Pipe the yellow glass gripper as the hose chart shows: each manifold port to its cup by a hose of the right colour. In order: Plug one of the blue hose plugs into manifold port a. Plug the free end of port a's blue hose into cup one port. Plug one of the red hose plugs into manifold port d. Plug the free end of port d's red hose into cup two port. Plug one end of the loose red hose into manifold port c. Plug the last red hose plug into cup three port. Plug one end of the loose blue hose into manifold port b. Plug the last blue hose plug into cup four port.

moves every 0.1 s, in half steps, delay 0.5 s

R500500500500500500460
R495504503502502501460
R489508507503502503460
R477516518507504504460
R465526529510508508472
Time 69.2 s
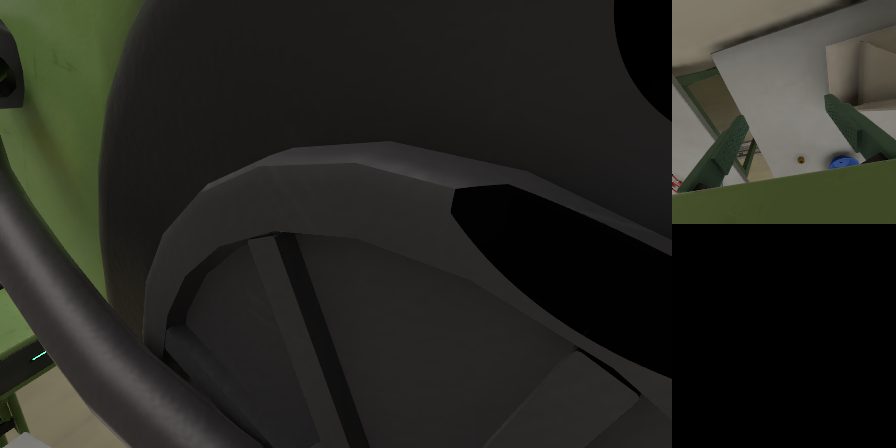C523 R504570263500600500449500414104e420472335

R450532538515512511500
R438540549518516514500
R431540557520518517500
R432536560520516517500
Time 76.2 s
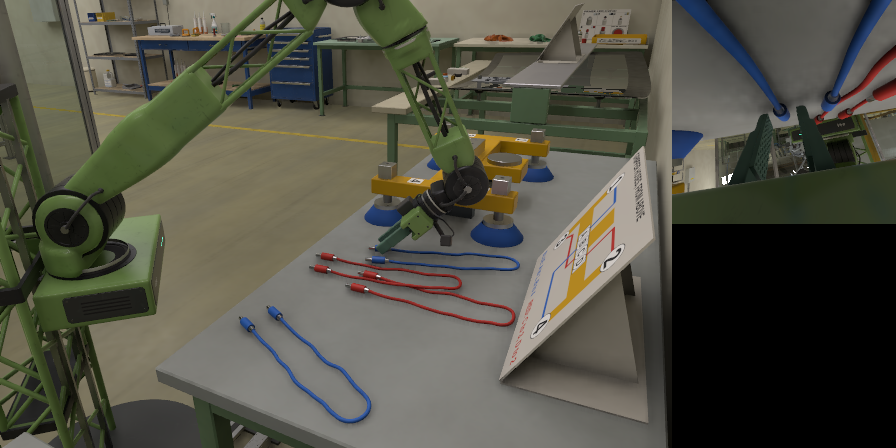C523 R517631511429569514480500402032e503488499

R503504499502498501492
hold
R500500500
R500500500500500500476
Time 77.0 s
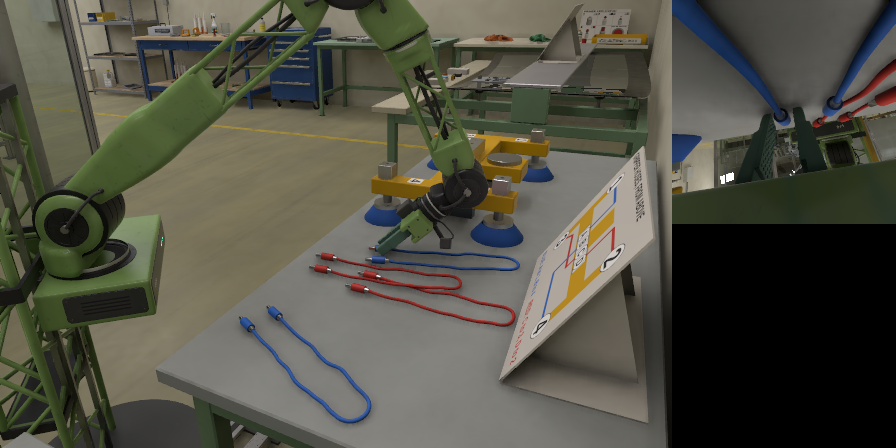C523 R517632511429568514481500402024e504489499

hold
R500488500
R502474501498500499500
R503452503493498496500
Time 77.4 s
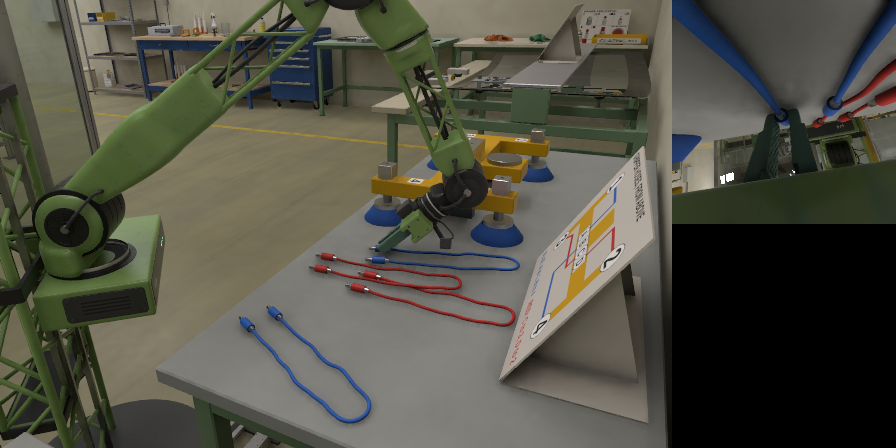C523 R517632511428568514481500402014e504489499

R507434504490496492500
R508416507483494486500
R510410509477494480500
R511414512474494477500
R513420511475494475500
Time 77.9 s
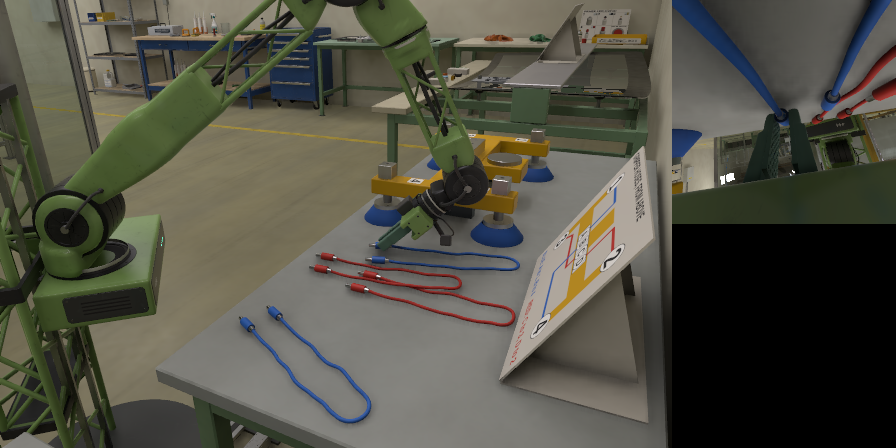C523 R517628511429569513481499402014e500485500

R515426513475494473500
R512426514478496472500
R516428516480496470500
R515428518482496471500
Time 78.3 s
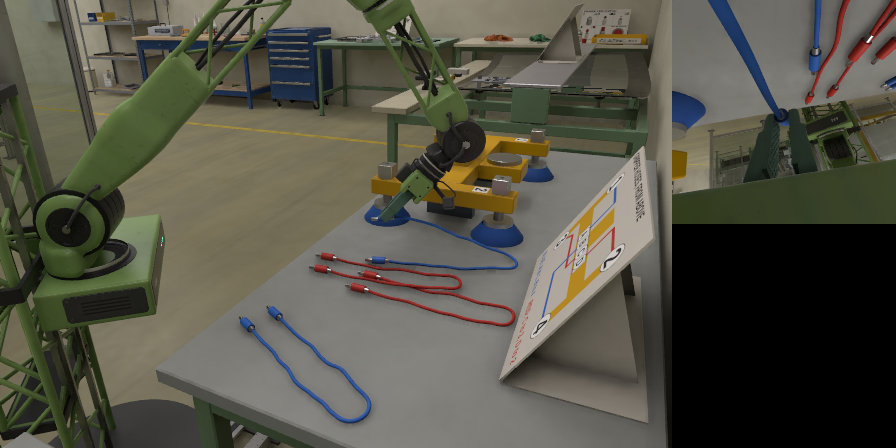C523 R519612513436577502483489402014e489472504

R513434517484498472500
R512446514487498475500
R509462511493498483500
R506476508495498490500
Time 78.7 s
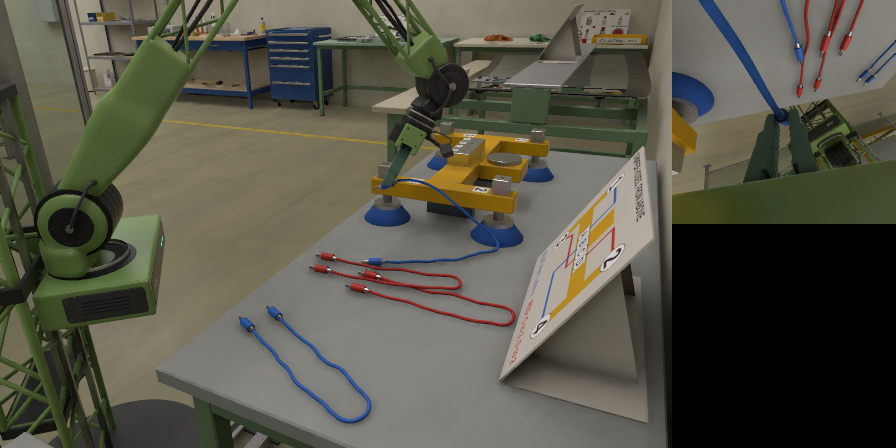C523 R522593516456588483483474405014e467455512

R503490503497500495500
hold
hold
hold
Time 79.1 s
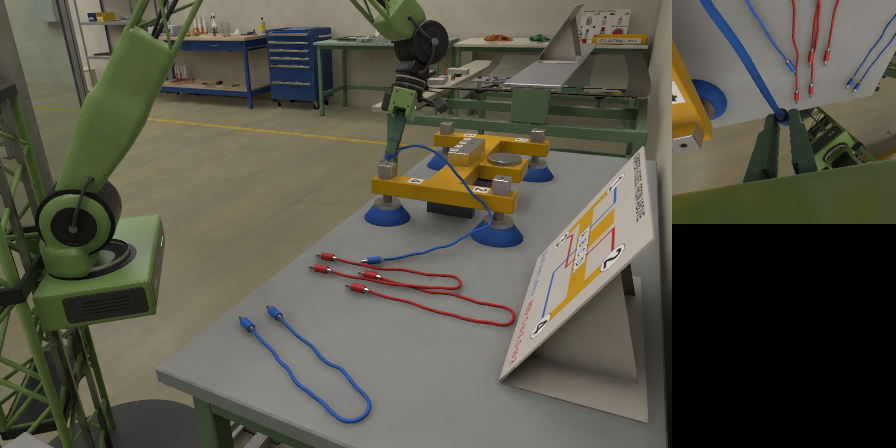C523 R525580519475593473479467408014e454447514

hold
B504504507
B513514521
B523525537
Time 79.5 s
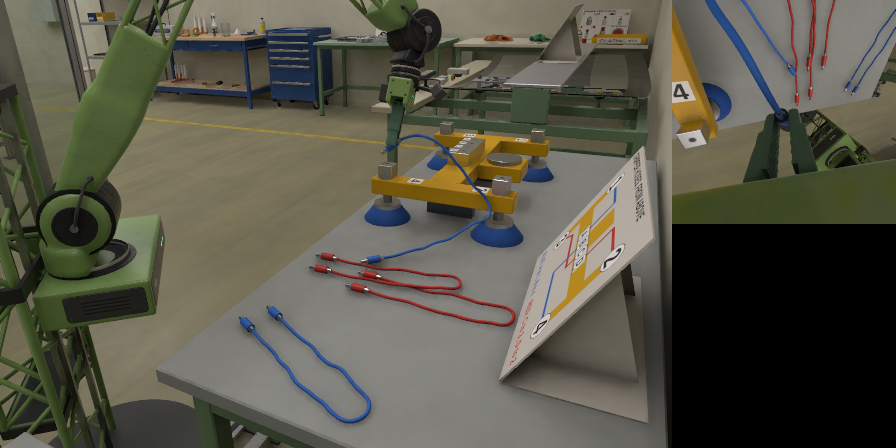C523 R526578520478593472478467408014e453446515

B530530546
B529527543
B521519531
B509508514
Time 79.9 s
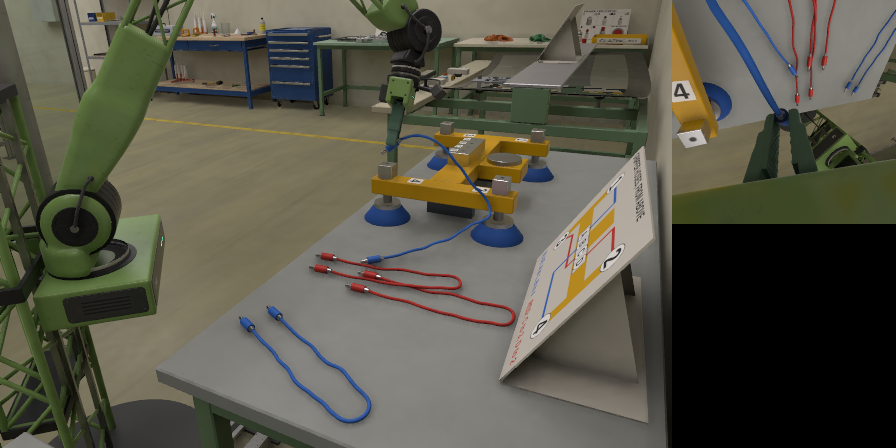C523 R526577524478593472479467408014e453446520

hold
hold
hold
hold
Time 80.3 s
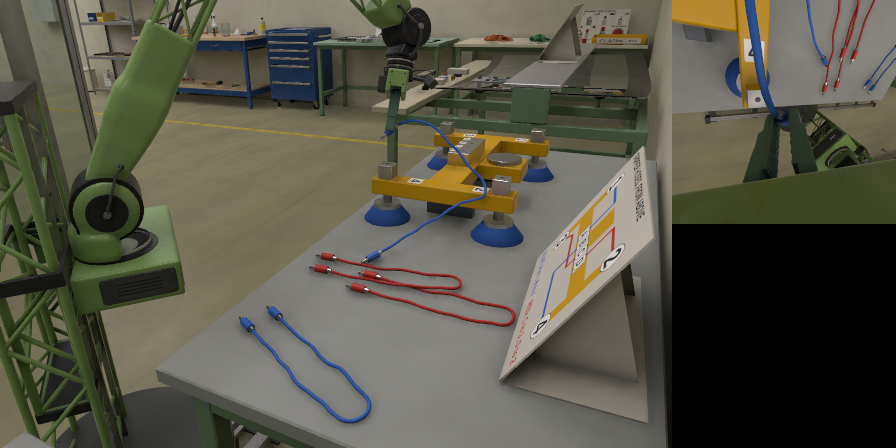C523 R529578558481593468490466406014e457446543

hold
hold
R508502501499500497500
R520502502496502492500
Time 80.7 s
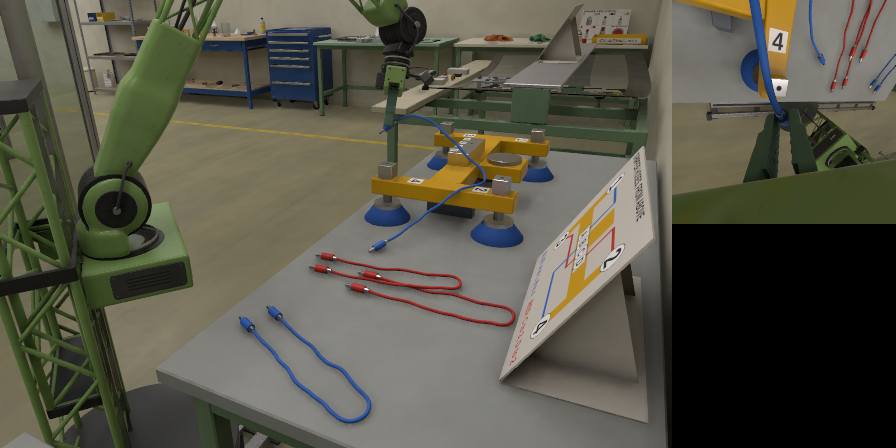C523 R528578564482593469492467406014e457446547

R535504507494502485500
R551506510492502479500
R568508516492504472500
R580508520492504468500
R584506527493504464500
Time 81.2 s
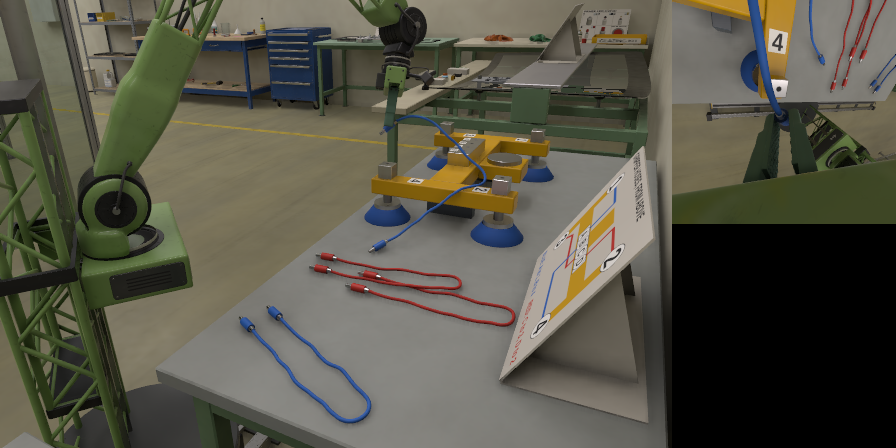C523 R530578564484593468492466406014e458447548

R584506534495502465500
R586504539497502463500
R588502541500502462500
R585500549504500463500
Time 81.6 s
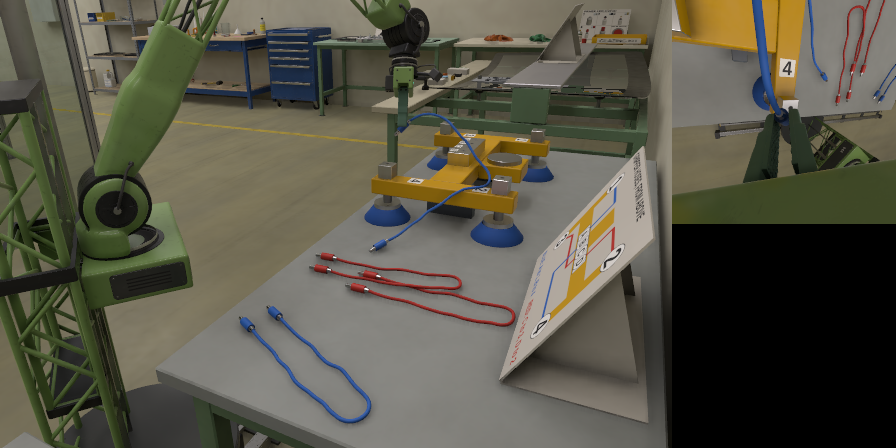C523 R543579567498593463483463409014e462450552

R583502556505498464500
R581502562507498465500
R581504569509496465500
R579506574513494466500
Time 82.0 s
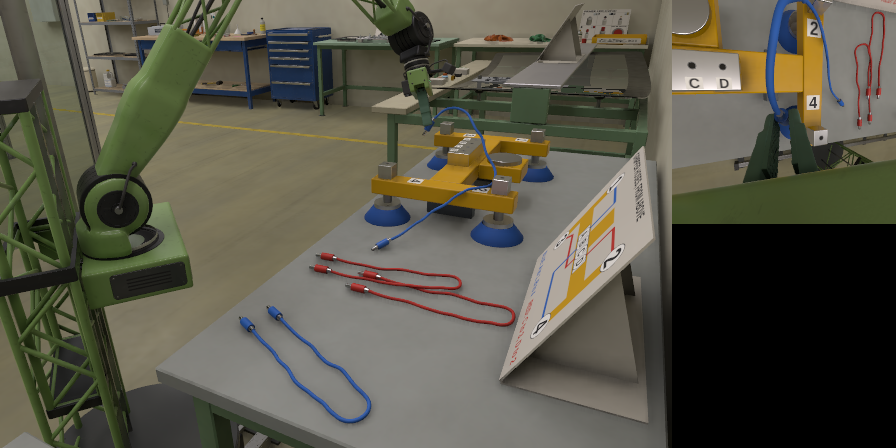C523 R561580575521589460471467410014e466455559

R571512578514494469500
R561518571513494473500
R548526558513494479500
R529524535508494488500
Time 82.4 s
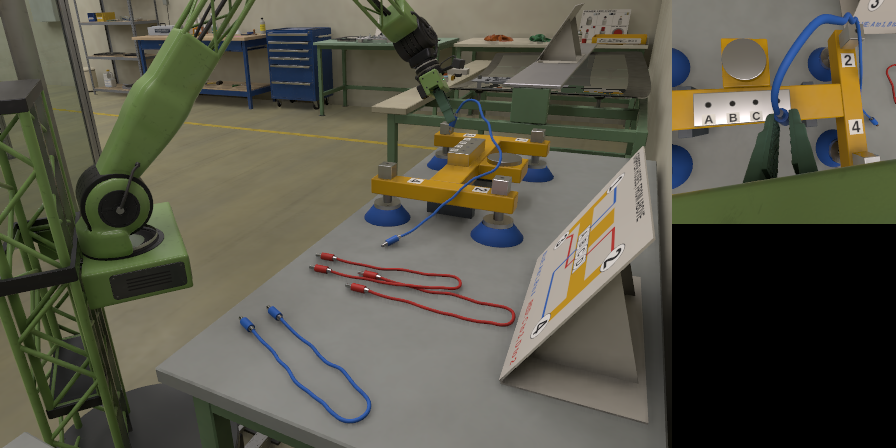C523 R580581588544582464464479409014e471461566

R514520515504496495500
R504510506
hold
hold
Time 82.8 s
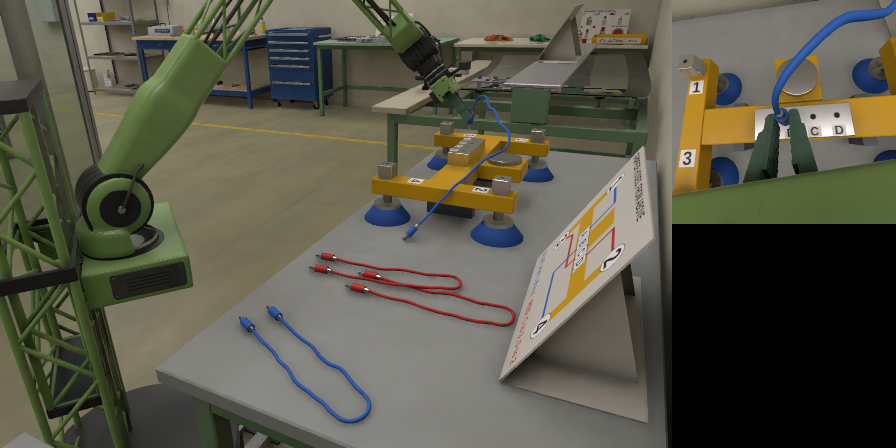C523 R593583602560575472464494407014e476466572

hold
hold
hold
hold
